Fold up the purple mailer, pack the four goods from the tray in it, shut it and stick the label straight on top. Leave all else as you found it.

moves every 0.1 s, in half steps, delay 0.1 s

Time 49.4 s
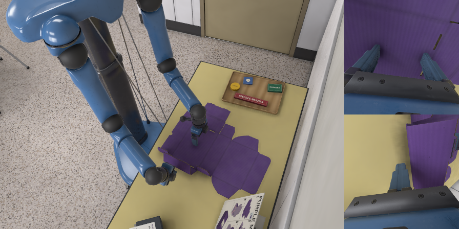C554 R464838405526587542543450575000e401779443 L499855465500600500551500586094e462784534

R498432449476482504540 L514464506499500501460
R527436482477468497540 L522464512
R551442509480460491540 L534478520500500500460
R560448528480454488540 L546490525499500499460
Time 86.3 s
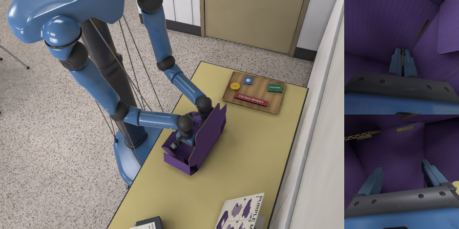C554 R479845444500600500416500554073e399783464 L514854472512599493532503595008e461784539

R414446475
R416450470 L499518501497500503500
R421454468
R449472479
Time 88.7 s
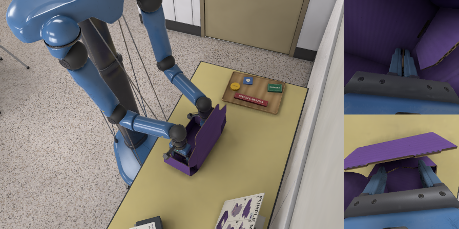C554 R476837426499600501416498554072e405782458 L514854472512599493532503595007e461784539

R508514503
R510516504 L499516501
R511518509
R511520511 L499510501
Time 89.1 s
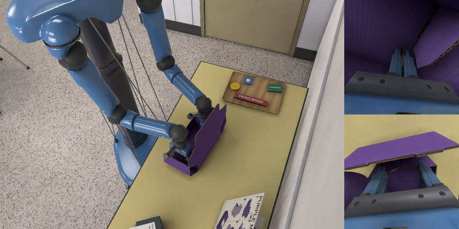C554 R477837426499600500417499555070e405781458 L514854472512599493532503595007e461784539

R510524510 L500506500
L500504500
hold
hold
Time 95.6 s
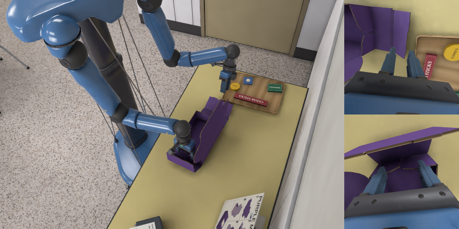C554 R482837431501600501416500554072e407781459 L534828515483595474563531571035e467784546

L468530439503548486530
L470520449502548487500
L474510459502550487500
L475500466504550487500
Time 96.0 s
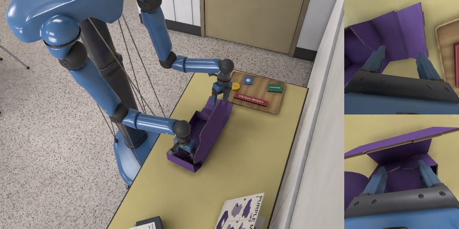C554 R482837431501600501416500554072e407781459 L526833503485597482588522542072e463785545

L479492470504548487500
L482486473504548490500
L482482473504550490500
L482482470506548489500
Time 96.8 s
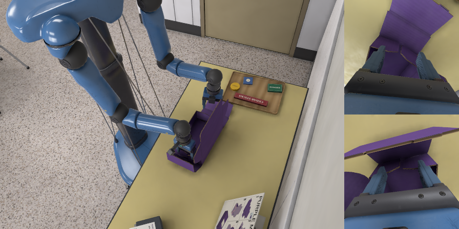C554 R482837431501600501416500554072e407781459 L516827491495600497595503469072e461785543

L488514464504536493500
L496508482501516496500
hold
hold
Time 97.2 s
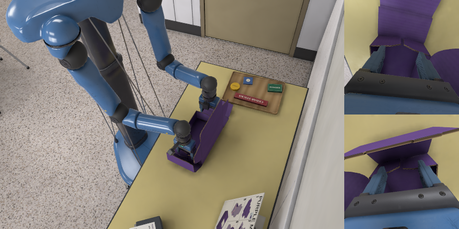C554 R482837431501600501416500554072e407781459 L514829485500600500586500449072e460785542

hold
hold
L503522500
L504538504
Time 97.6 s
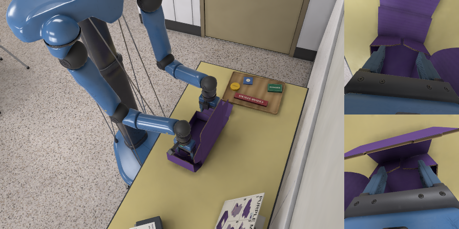C554 R482837431501600501416500554072e407781459 L514829485500600500586500449072e460785542

L506538503
R499524499 L504530499
R500524500 L503526497
R500524500 L501522496
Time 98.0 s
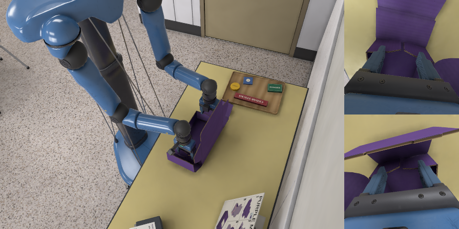C554 R482837431501600501416501554072e407781459 L514836487500600500586500450072e459785543

L500516492
R500522497 L497520489
L496522487
R500520497 L496524487
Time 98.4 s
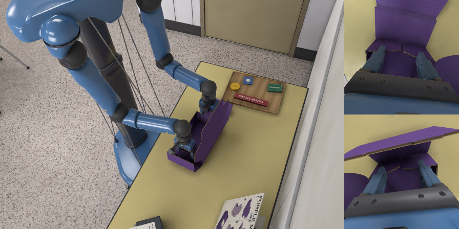C554 R482837432501600500416501554072e407781459 L514837486501600500586499449071e459785543

L496524487
R500518497 L497526489
hold
hold
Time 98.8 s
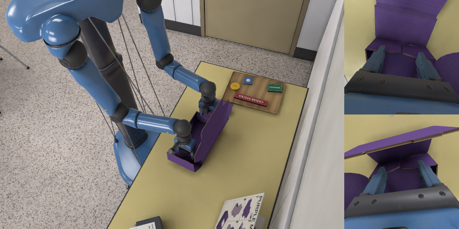C554 R482837432501600500416501554071e408781459 L513837485501600501586499449071e460785543

hold
hold
R506478506501510501460 L499524490
R514440514501522499460
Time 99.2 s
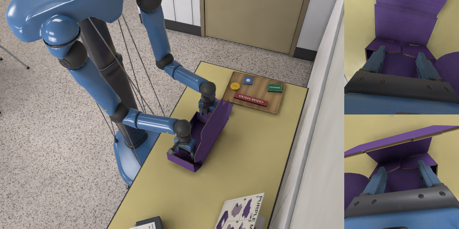C554 R482837432501600500417500555072e407781459 L513837485501600501586499449071e460785542

R520426514501532496460 L499526493
R517434509504540496500 L497524494
R509446494506546494460
R498460475509548494460
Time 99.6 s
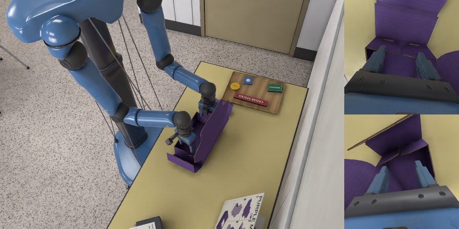C554 R485821435505600502434502575046e409781459 L513837484501600501586500449071e460785542

R482476453510548496461
R471490436511546497500
R463506424516546499500
R457520419517546500500
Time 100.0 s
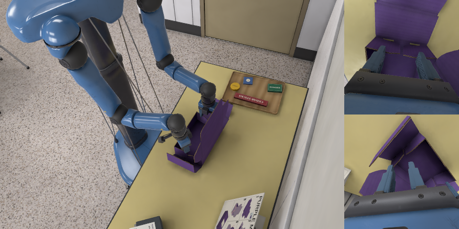C554 R479816424510599507466497594032e406781454 L513837484500600500586500449071e460785542

R457534422516544502500
R460546427517544503500
R466556441518544505500
R475564457518544505500
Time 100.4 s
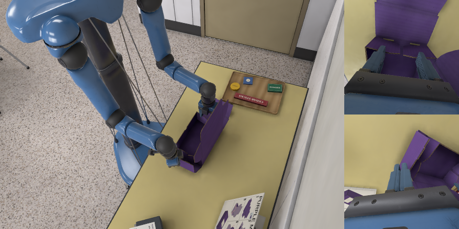C554 R470824407513598517500483599000e403780449 L513837484500600500586500449071e460785542

R486570477518544507500
R496574496518544507500
R507578516518544507500
R514576529517540509500
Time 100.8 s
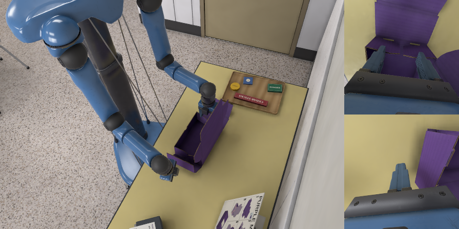C554 R466840404516595527534470589000e403780446 L513837483500600500586500449071e460785542

R511548520511524506500
R506516506
R504502499500502500500
hold
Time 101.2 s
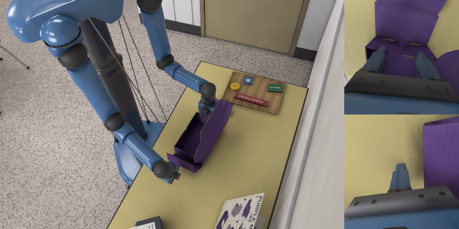C554 R468848408517594531548465581000e403780446 L513837483500600500586500449071e460785542

hold
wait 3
R504504496
hold
hold
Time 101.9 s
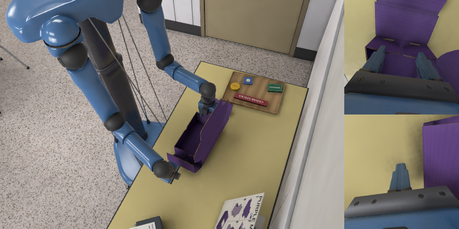C554 R468848408517594530548465581000e404780446 L513837483500600500586500449071e460785542

R504502499
hold
R507492504 L501524499499498501504
R515474516500498497500
R524464524503500494500
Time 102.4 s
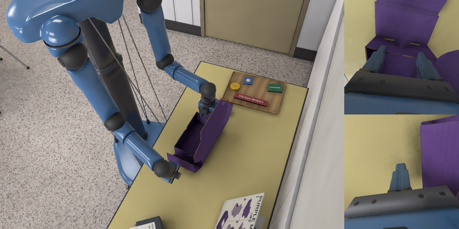C554 R469845410518594530547465581000e403780447 L513837483500600500586500450071e460785542

R525470529507502490500
R524480530510504485500
R522484529513506479500 L500526500501500501500
R521486524513508476500
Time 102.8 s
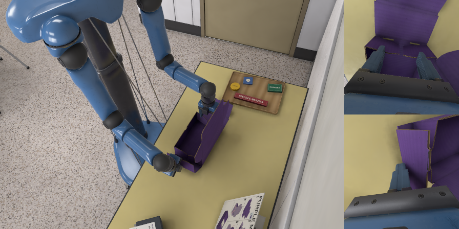C554 R474839416529589536545454577000e400782451 L513837483501600499586499450073e460785542

R522488523512510475500
R524488524509512475500
R525490526508514473500
R525494526505514473500
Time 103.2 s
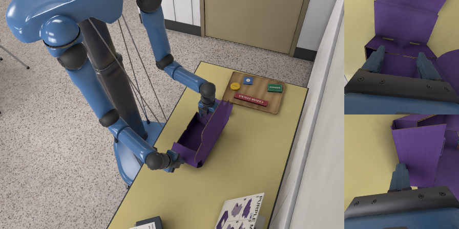C554 R478835422549578538541441569000e394784456 L513837483501600499586499450074e460785542

R525494529503516475500
R522500526503514480500
R515506513502506490500
hold
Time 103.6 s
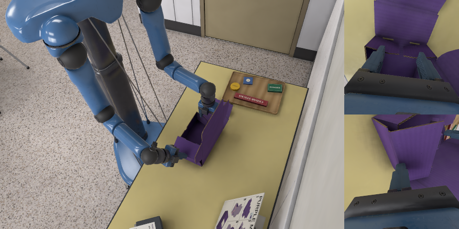C554 R481833427564569535537433565000e388785462 L513837483501600499586499450074e460785542

hold
hold
R507510499500502500540
R507510499500502500540
R506510500500500503540
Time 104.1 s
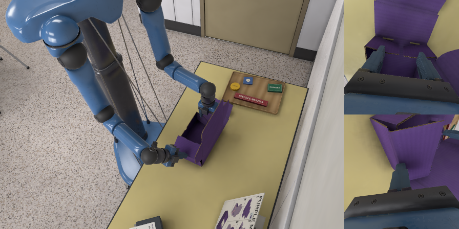C554 R481833427564568535537433564000e388785462 L513837483501600499586499450074e460785542

R506510497500500503540
R506508497499500501540
R504504499499500501530
hold
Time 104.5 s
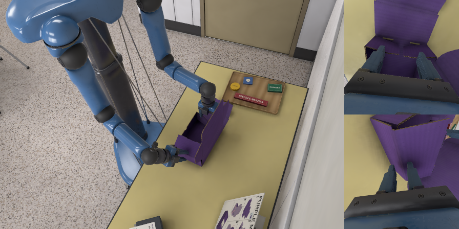C554 R481834427564569535537433565042e388785462 L513837483501600499586499450073e460785542

R504502499500500500500
R511506506499502499500
R524512522494504497500
R531518529489506500500
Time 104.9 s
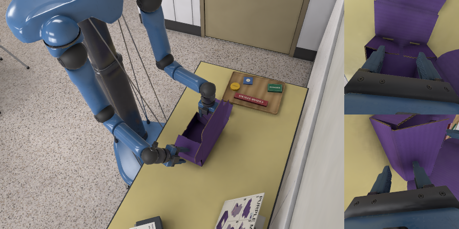C554 R482834428565569533537434565050e387785464 L513837483501600499586499450073e460785542

R526516527483504505500
R518512519479502510500
R513512510474500514500
R508514506470500515500
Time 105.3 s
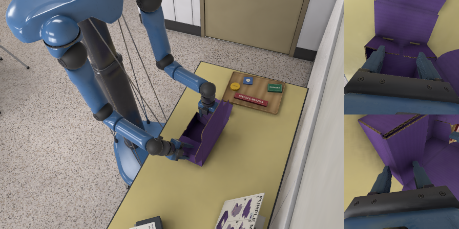C554 R486837434562576521542445573050e385785466 L513837483501600499586499450073e460785542

R507518504466502514497
R508522503462504512509
R507522502459504512500
R507522502457502511490
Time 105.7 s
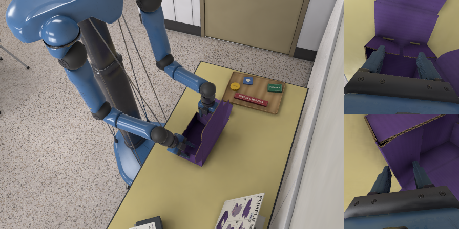C554 R487840434554584497548472583050e383785468 L513837483500600499586499450074e460785542

R507522502457502511500
R506518500466502508500
R507510499483502503500
R506508500496500501508
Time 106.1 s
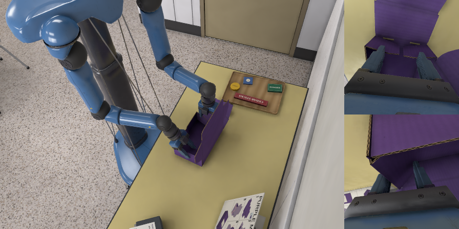C554 R487842434549583472550500587049e382785468 L513837483500600500586499450074e460785542

R507506502501500501506
hold
R507504502
hold
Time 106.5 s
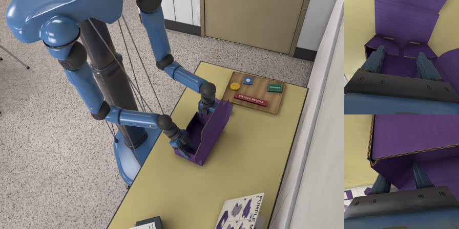C554 R488843435548583472550501587051e382785468 L513837483500600500586500450074e460785542

R504502499500500500497
hold
R504502499500502500496
R504502499500502500509
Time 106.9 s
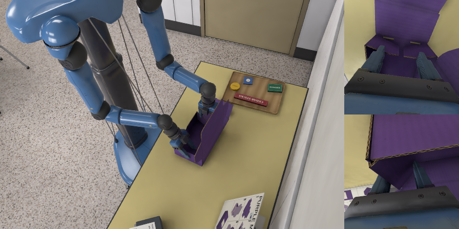C554 R488843435548583471550501587051e382785468 L513837483500600500586500450074e460785542

hold
R504502499501500501490
R502506493501500501490
R496512484500500500471
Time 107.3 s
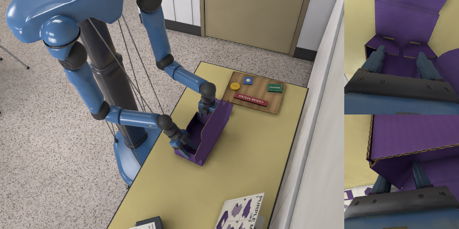C554 R488843435548583472550500586050e382785468 L513837483500600500586500450074e460785542

R492516480497500503500
R493518482494500506500
R495524483490500507500
R496528484484500510500
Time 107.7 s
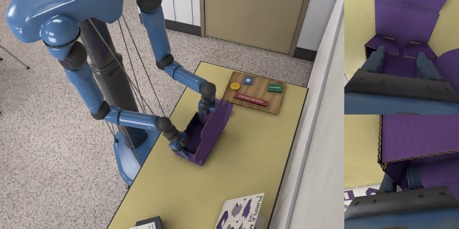C554 R486845432548582470550503587023e382785468 L513837483500600499586500450074e460785542

R496528487486502511500
R496524490489502508500
R497518491493500507500
hold
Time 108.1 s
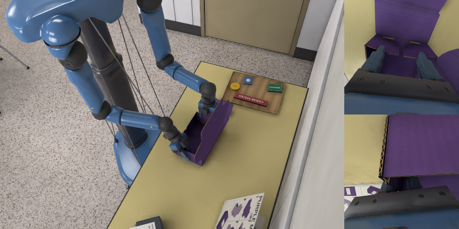C554 R486848430544581463550512586023e384785468 L513837483500600499586500450074e460785542

hold
hold
R500510494499500501490
R500510494499500501490
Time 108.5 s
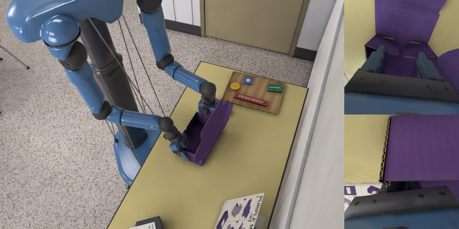C554 R485849430543582462550513586022e384785468 L513837483500600499586500450074e460785542

R500508494500500503490
hold
hold
R501508496499500501490
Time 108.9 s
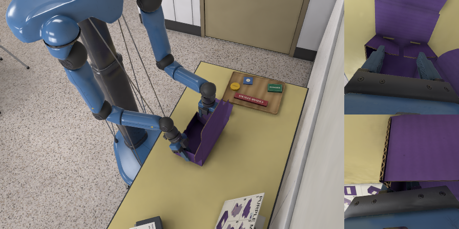C554 R485849430543582463550512586019e384785468 L513837483500600499586500450074e460785542

R500508494496502501491
R500508494494502503491
R501508496494500503491
hold
